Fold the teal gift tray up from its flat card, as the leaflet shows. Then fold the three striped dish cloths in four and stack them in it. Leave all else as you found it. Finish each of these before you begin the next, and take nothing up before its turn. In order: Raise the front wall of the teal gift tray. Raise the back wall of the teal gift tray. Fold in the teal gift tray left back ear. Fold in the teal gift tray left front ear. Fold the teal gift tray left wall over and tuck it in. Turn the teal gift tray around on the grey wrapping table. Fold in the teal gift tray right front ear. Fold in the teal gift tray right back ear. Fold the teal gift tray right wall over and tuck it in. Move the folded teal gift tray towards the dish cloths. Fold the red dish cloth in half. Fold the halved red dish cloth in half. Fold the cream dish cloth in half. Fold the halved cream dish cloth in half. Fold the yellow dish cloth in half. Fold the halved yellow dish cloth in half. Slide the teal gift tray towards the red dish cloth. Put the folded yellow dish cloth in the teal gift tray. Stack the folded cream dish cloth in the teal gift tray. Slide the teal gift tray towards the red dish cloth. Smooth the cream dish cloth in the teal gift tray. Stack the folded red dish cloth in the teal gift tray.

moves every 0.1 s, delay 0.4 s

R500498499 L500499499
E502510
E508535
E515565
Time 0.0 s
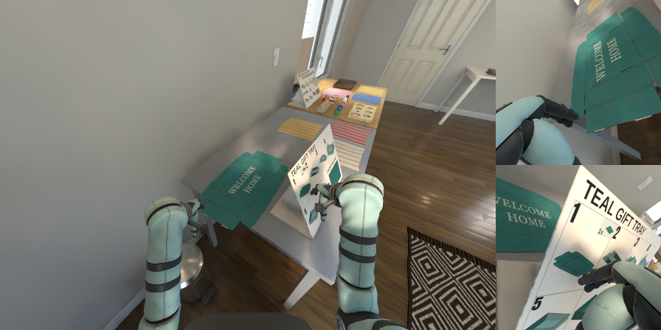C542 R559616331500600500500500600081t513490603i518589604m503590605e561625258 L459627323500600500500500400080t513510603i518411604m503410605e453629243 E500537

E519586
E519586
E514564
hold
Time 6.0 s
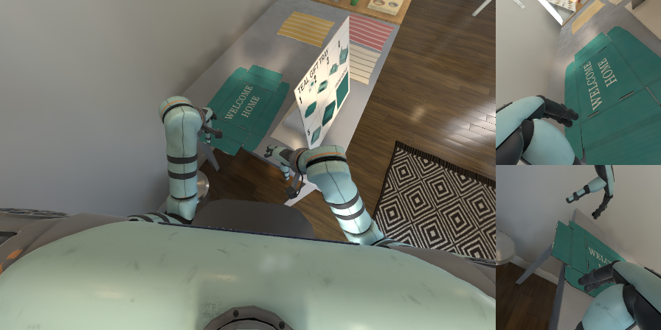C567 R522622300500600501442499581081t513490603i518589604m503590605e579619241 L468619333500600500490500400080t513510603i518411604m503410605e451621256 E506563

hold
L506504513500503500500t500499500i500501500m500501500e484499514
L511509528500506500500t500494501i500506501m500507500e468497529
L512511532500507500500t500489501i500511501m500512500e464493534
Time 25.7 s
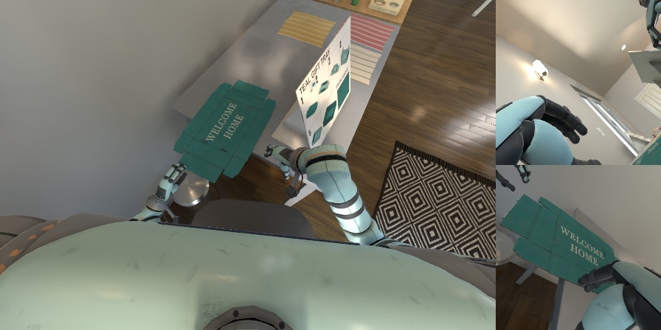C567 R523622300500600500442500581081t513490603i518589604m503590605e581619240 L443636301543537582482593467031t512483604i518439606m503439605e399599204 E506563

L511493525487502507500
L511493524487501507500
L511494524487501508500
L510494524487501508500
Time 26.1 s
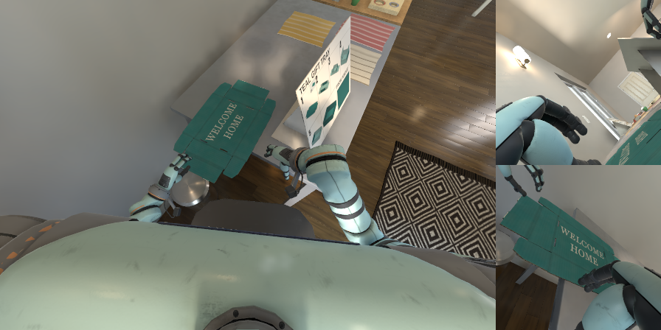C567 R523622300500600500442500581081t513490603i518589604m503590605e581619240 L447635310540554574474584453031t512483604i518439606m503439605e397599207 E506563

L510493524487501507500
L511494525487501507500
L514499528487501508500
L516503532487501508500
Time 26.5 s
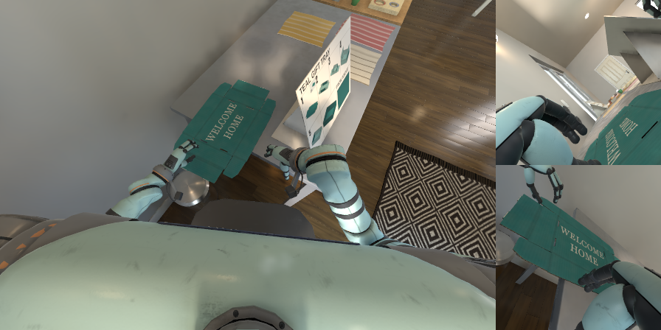C567 R523622300500600500442500581081t513490603i518589604m503590605e581619240 L451634320535571561464570438031t512483604i518439606m503439605e393601217 E506563

L516504534487501508500
L516505534488501508500
L517506533488501508500
L517505533487501508500
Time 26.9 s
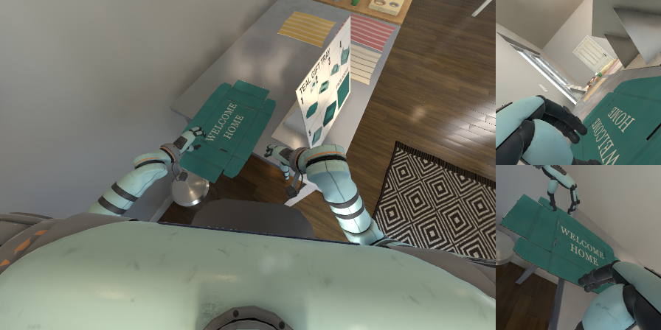C567 R523622300500600500442500581081t513490603i518589604m503590605e581619240 L456634332527585545456552427031t512483604i518439606m503439605e392604234 E506563

L517504534488501508500
L517505534488500508500
L517505533488500508500
L515505531489501507500
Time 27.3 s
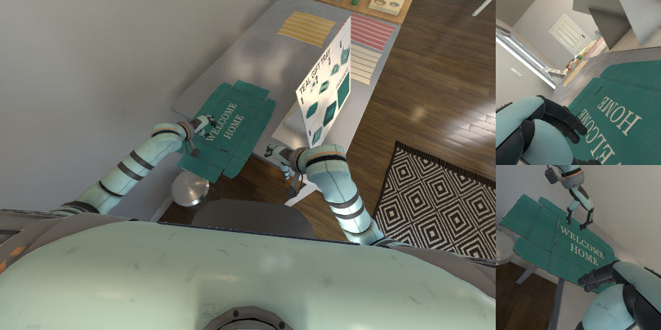C567 R523622300500600500442500581081t513490603i518589604m503590605e581619240 L464638349516596524450529419031t512483604i518439606m503439605e398605264 E506563

L509505519492501505500
L504506505496500503500
L501507499498500502500
L500507498498500502500
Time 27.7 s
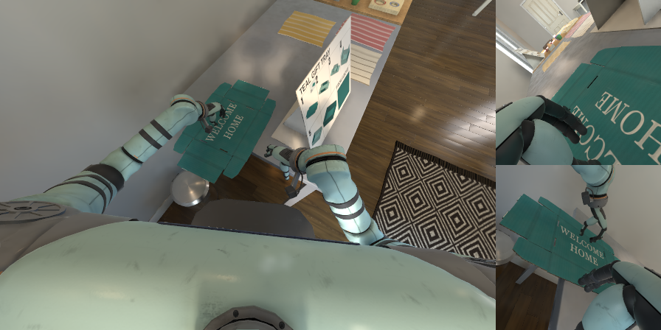C567 R522622300500600500442500581081t513490603i518589604m503590605e580619240 L471642363504600506447507416031t512483604i518439606m503439605e409600285 E506563

hold
L500500500
L500499500500500500500
hold
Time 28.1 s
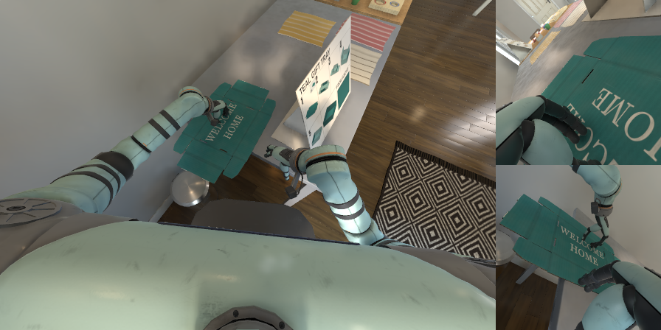C567 R522622300500600500442500581081t513490603i518589604m503590605e580619239 L472645364501600501446501416031t512483604i518439606m503439605e411600288 E506563

hold
L500500498
L500501499
L500502499
L500502499
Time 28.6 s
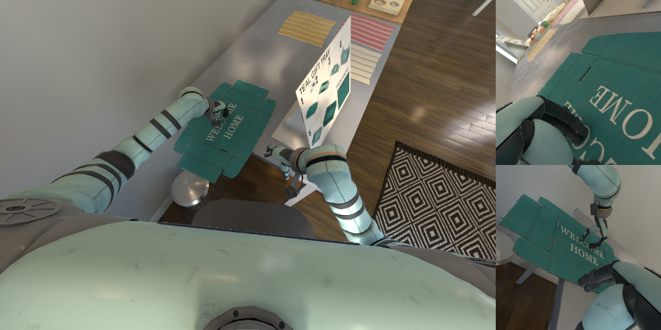C567 R522622300500600500442500581081t513490603i518589604m503590605e580619239 L472646364500600500446500416031t512483604i518439606m503439605e412600288 E506563

L500503499
Lm500499500
Li499499500
L500502499
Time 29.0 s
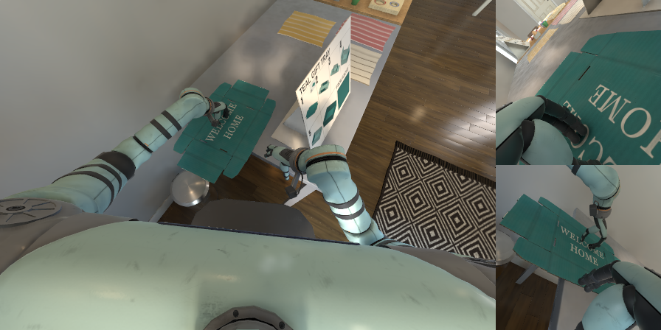C567 R522622300500600500442500581081t513490603i518589604m503590605e580619240 L472647365500600500446500416031t512483604i518439605m503440605e412600288 E506563

Lt501499501
Lm500499500
hold
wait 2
Rt515507502i501506498m500503500 Li501500500
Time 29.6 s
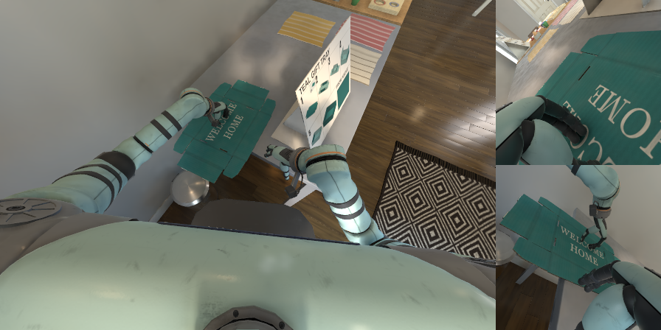C567 R522622300500600500442500581081t513490603i518589604m503590605e580619240 L472647365500600500446500416031t512483604i517439605m503439605e412600289 E506563

Rt540533497i502517491m500513497 Lm500501500
Rt550558483i503524485m500527490 Lt501500500
Rt533575466i504526480m500527488
Rt498570461m500525484
Rm500514490
Rt482522487m500508492
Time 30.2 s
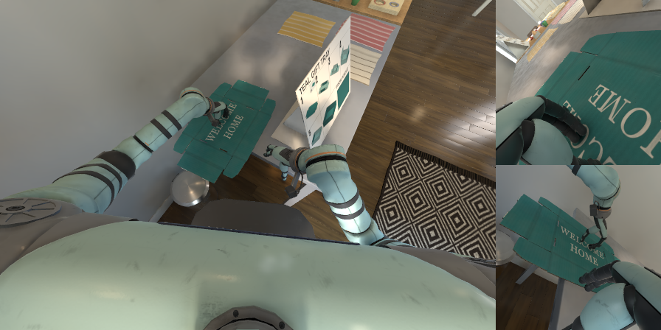C567 R522622300500600500442500581080t539506605i519598600m503598604e580619240 L472647365500600499446500416031t512482605i518439605m503439605e412600289 E506563

Rt492508495i500502497
R500501499t496504498i500501499m500502497 Lt501499499
R498512500500497500500t497502500m500502497
R496525501500494500500t498501500i500501498 Li499500500
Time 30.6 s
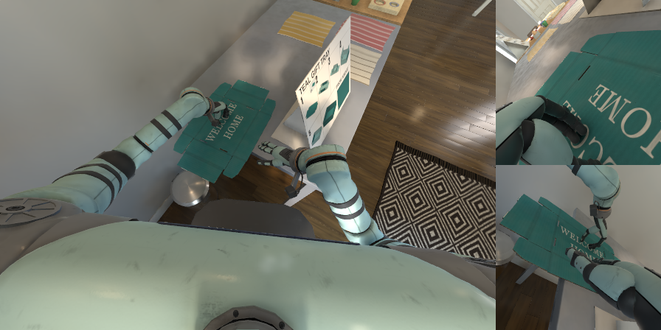C567 R522622300500600500442500581031t556579568i522619584m503626589e580619240 L472647365500600500446500416031t512483605i518439605m503439605e413600289 E506563

R496530501500492500500
R496530500500492500500t501500500 Lt501500500m500499500
R497531500500493500500i500500499
R496531500500493500500 Lt501500501
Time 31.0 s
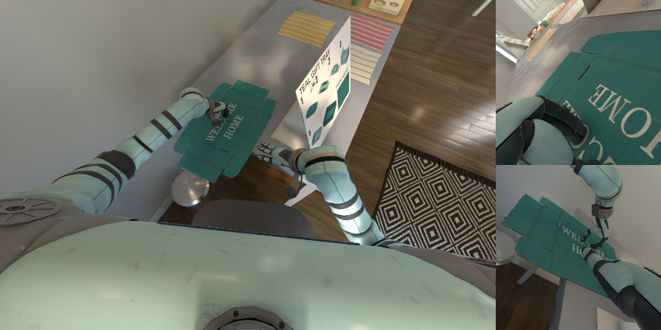C567 R522625300500600500440500580024t548587562i522620583m503627588e582619239 L472647365500600500446500416031t513482604i518439605m503439605e413600289 E506563

R498532502i500501499
R500534503t499500500i500501499 Lt501501501
R501535503
R500532503i500501498
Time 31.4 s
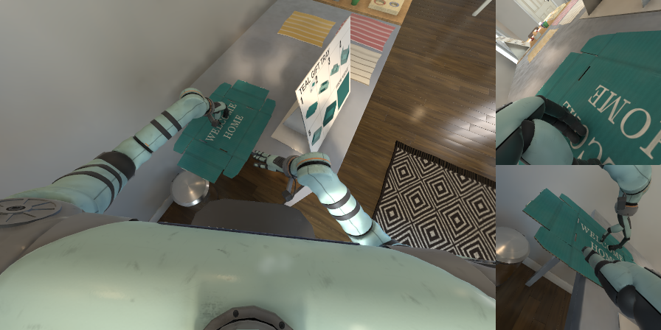C567 R520641300501600500431501572023t548587563i522618585m503627588e587618236 L472647365501600500446500416030t513482604i517439605m503439605e412600289 E506563

R493519506i500501498 Lt500502500
R485505509i500502498 Li501500500
R482498510i500502498
R483497510 Li501500501
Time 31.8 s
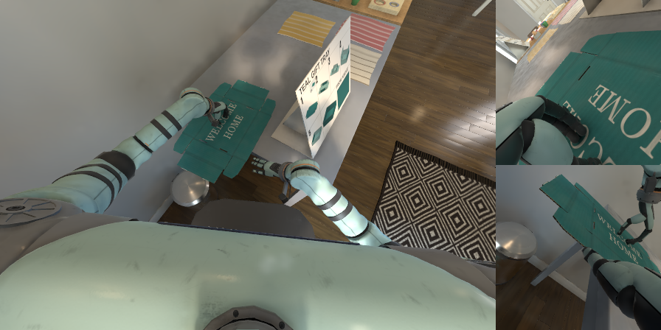C567 R520656302500600499429501570023t547587563i522618584m503627588e587618234 L472647365500600500446500416030t513481604i517439605m503439605e412600289 E506563

R490498506i500501498 Lt499502501
R497498501i500501498
Ri501501498 Li500499500
Ri501502497
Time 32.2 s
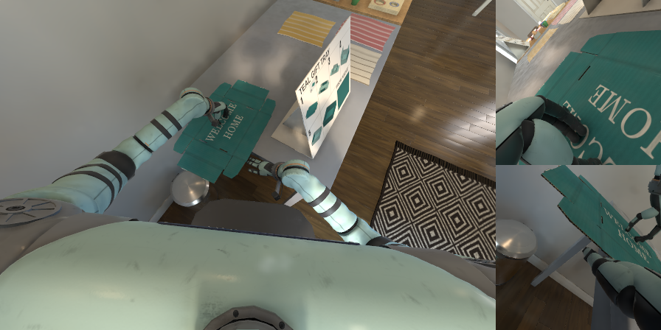C567 R514659305500600500429501570024t547587563i522620582m503627588e582619238 L472647365500600500446500416030t514482604i518439605m503439605e412600289 E506563

hold
R500499500 Lt499503500
Li500499500
R500499500
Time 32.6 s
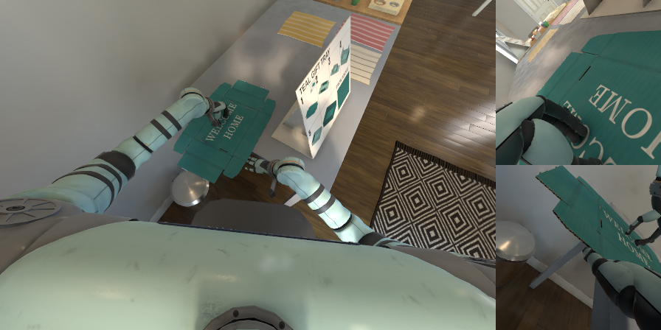C567 R512659307500600500429500571024t547587563i522619584m503627588e580620240 L472647365500600500446500416030t513482605i518440606m503439605e412600289 E506563

Lt498503500
R500499500
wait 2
R500495500500499501500
R499491500
R499489500i500502497
R499488500501500500500 Li500498500
R499486499i500503495
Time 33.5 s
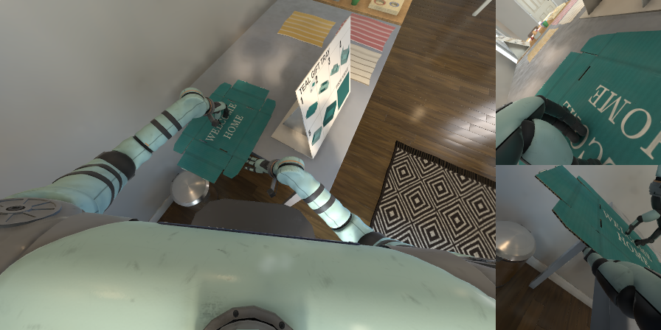C567 R512659307500600500429500570024t547587563i522619584m503627588e580619240 L472647365500600500446500416030t513482604i518439605m503439605e412600289 E506563

R499485499i500504494m501502498
R498485500m501502497e496501501 L500502499
R497484502i501504493
R495484503i501504493m501503496 Li501497501
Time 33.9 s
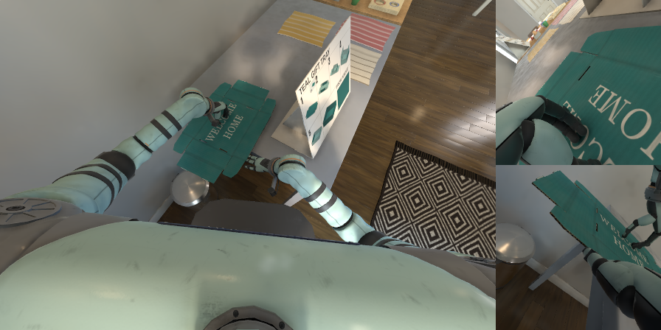C567 R512655307500600500429500570023t547587563i522617585m503627588e580619241 L472647365500600500446500416031t513482604i518440605m503439605e412600289 E506563

R493485503i501505492 L499504498
R492486504i500505491m500504495 L500503498t500501500i501496501
R491487505i500506490m500504494
R490488506i499506490 L501503498i501495501
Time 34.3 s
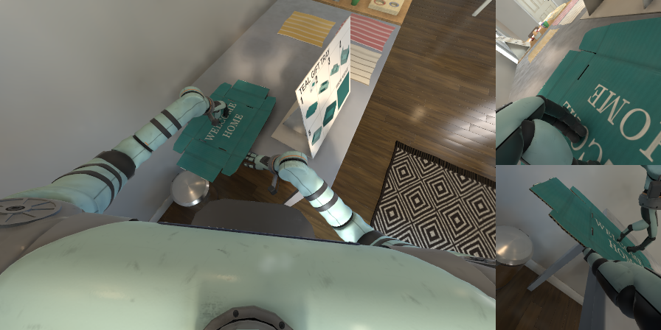C567 R511650308500600500428500570022t547587563i522617586m504626589e579620242 L472646365500600500446500416031t512483604i517440605m503439605e412600289 E506563

R489490506i499505491 Lt502500500
R488492506i499505492m499502497 L501502498t502500501i502495502
R488493506e495497514 Li502495502
R489494506i499507492m500503496e499496516 Lt501497500i501501500m500501500
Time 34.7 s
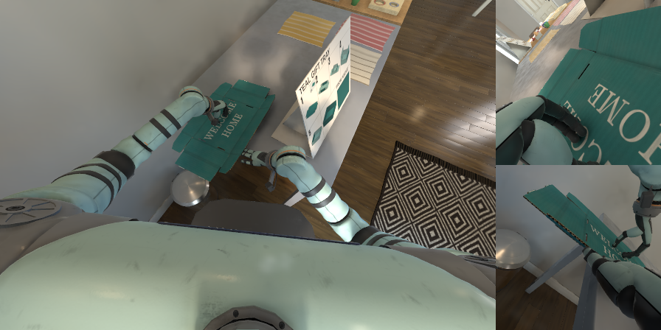C567 R508644309500600500428500570023t547587563i523617583m504628587e575620246 L472645365500600500446501416031t511484604i517441605m503439605e412600289 E506563

R490496506i498506495m500500499e499496515 L501503497t501491499i500507499m500503500
R490498505m500502497e499496513 L501502497t501493499i500507499m500502500
R492498504m500500499e500496511 Lt502496499i500504499
R495498502i498504496m500500499 Lt501500500m500499500
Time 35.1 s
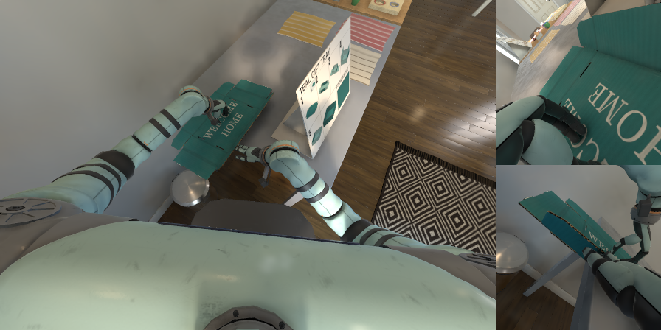C567 R503642312500600500428500570024t547587563i523619580m504627588e573619251 L472645365501600501447501415034t513484605i517436606m503439605e412600289 E506563

Lt501502500i501499500
Rm500504495
Ri498503496 Lt502503500
Ri498503497m500504495
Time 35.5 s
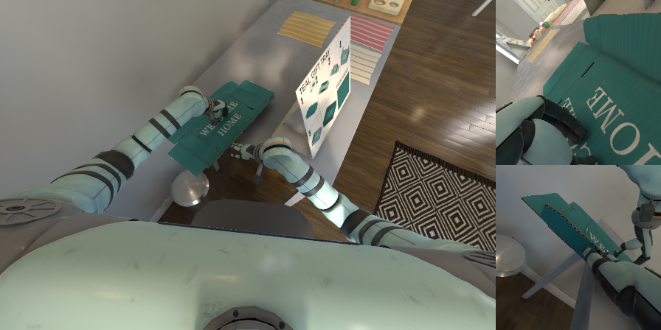C567 R499642313500600500428500570024t547587563i523621580m504626589e573618255 L471645365500600500446500416024t512477604i517442605m503441605e412599289 E506563

Rm500503496
R501499500i499504495 Lt500503501i500498501
R504501498500501501500i499503496
R508503496500502501500 Lt500502501
R510504495500503501500i499503497
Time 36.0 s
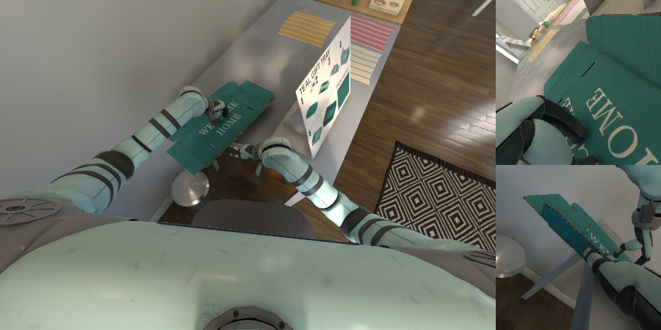C567 R499642313500600500428500570024t547587563i522621581m504626589e573617255 L471645365500600500446500416025t512479603i517442605m503440605e412600289 E506563

R510504494500503500500
R510504494500503500500i500502498
R510504495500504501500
R509504502500507500500 L501500499
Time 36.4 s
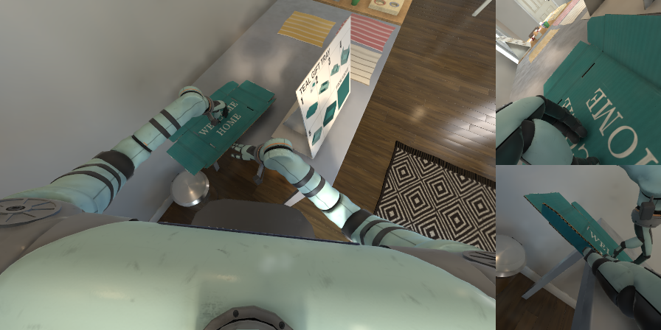C567 R501643312500600500429500570024t547587563i522621581m504626589e574618254 L472645365500600500446500416026t512480604i517442605m503440605e412600289 E506563

R507503508500509500500i501500499 L501500499
R504501506501506500500 L500500499t500502500i500499500m500499500
Ri501498502 L500500499
hold
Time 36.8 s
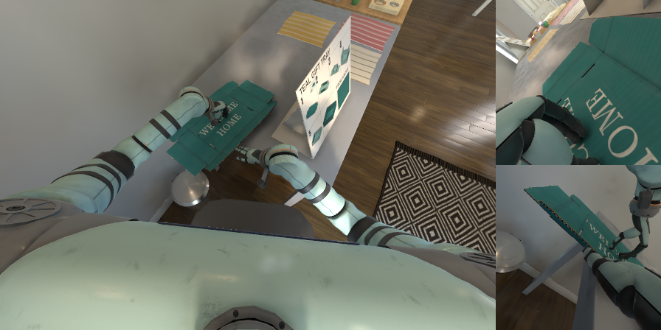C567 R505645310499600500433500574025t547587563i521623579m504626589e577618249 L472646364500600500446500416028t512481604i517441606m503440605e412600288 E506563

Ri500498502 L500500499
hold
hold
L501500499
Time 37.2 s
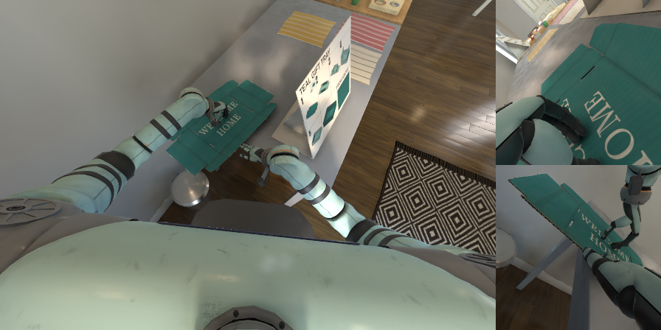C567 R507647313499600500439499579025t547587563i522622579m504626589e576619248 L472647364500600500446500416030t512482604i517439606m503439605e412600288 E506563

Ri500500501 L501501499
Rm500503496 Li501500500
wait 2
L500501499i501499500
Rm500503495 L500503499t501499500
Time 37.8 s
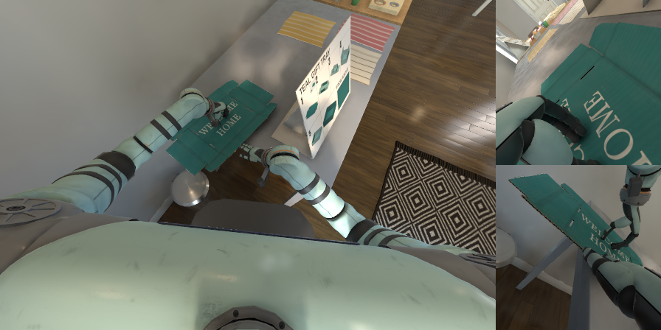C567 R507647313499600500439499579024t547587563i522621581m504626589e576619248 L472647365500600500446500416031t512483604i517439605m503439605e412600288 E506563

Rm500504495 L500505499
Rm500504494 L501506499i500499500
Rm500504494
R500499500m501504493 L500507499
Rm501504493 Li500499500
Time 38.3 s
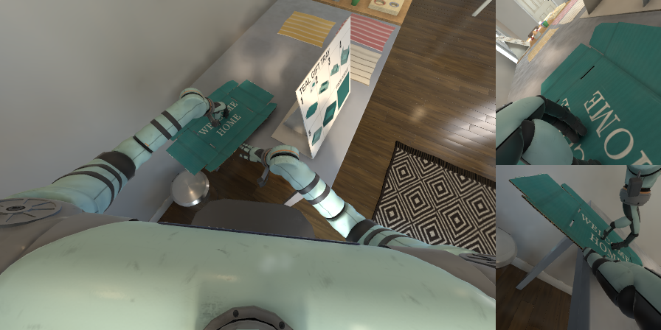C567 R507647313499600500439499579024t547587563i522620582m503626589e576619248 L472647365500600500446500416031t513483604i518439605m503439605e413600289 E506563

Rm501504493
Rm501503493
Rm501503493 Lm500500501
Rm501503493
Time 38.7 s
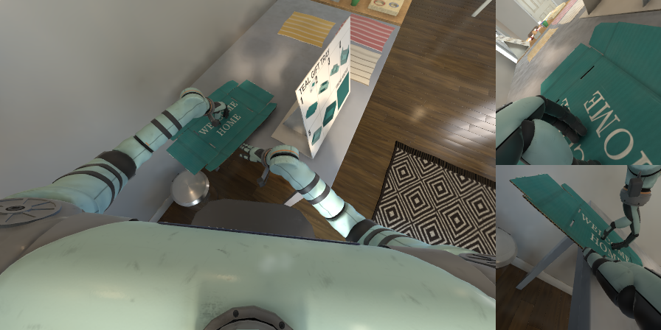C567 R507647313499600500439499579024t547587563i522620582m503627588e576619249 L472647365500600500446500416031t512483604i518439605m503439605e413600290 E506563

Rm500504492 Lt501498501i500498501
Rm500503496
hold
Rm500499504
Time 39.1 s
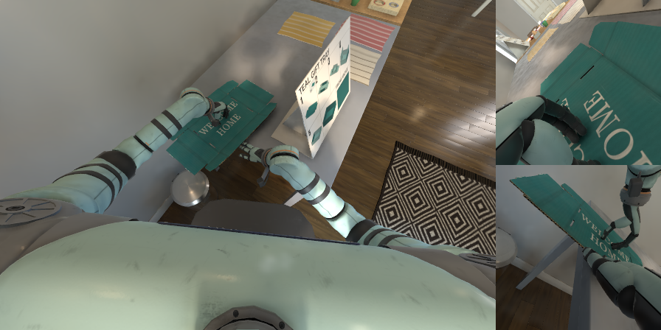C567 R507647313499600500439499579025t547587563i522620582m504628584e576619248 L472647365500600500446500416031t512483604i518439605m503439605e413600290 E506563

R500499500m500498505
R501502495499498500500m500498505 Lt501498500i499498500
R501505490499496500500
R496509491
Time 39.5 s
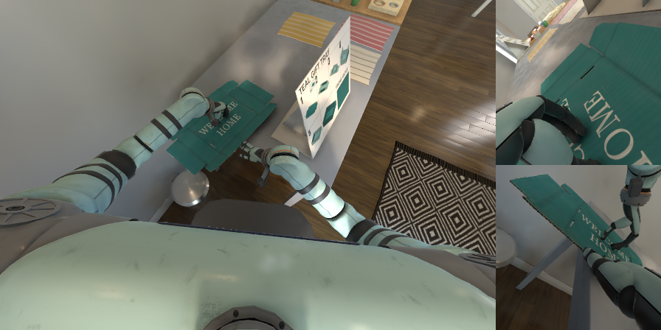C567 R507647313499600501439499579026t547587563i522620582m504631579e576619249 L472647365500600500446500416031t512483605i518439606m503439605e413600290 E506563

R491511495m500499501 Li500499500
R487507502 Lt502498499
R486501509i500500499 Lm501499500
R491494511
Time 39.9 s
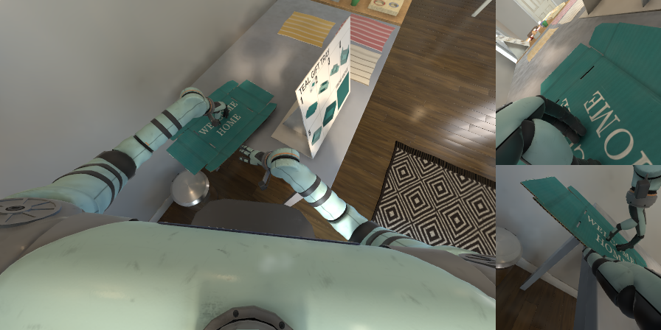C567 R506649310499600500436500577026t547587563i522620582m504630585e577619247 L472647365500600500446500416031t512483605i517438605m503439605e413600290 E506563

R497489510
R499487510i500500501
R498487509i500500501
R497487510i500501500e501495517 Lt502497500
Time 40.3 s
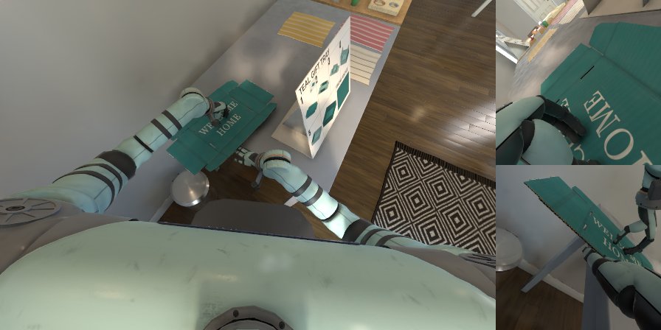C567 R501651312500600500436500577025t547587563i522620582m504628586e573620248 L472647365500600500446500416032t513483604i517438605m504439605e413600290 E506563

R497488511e505492522 Li501500500
R496489512i499500500m498503497e501493519 Lm500499500
R494490513i500502497m498504496e496495515
R492491512i499503496m498505495e495495515 L501507498t501496501i500501501m499499501
